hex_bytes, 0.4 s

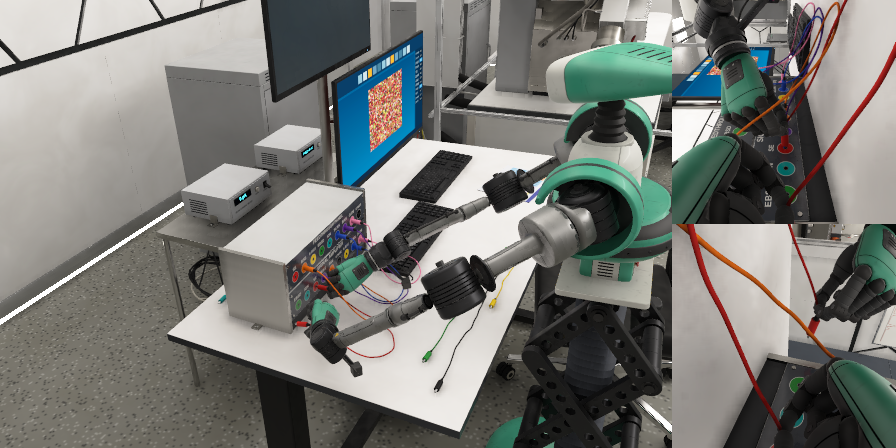R -75 969 1397, -72 57 40, -50 -2 -87, 0, tips 17 39 107, 19 51 108, 6 45 63, -10 43 56, -22 42 51. L -122 965 1245, -59 57 57, -51 28 -81, 0, tips 18 -40 107, 19 -52 109, 7 -45 63, -10 -43 56, -22 -42 51. Base. Camera 1031, -3 48 88, 100 6 0

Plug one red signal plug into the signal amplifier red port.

7EF7CE823800800800FFF800800800800800800800800800800800800800800800800800800800800800FFF800800800800800800800800800800800800800800800800800800
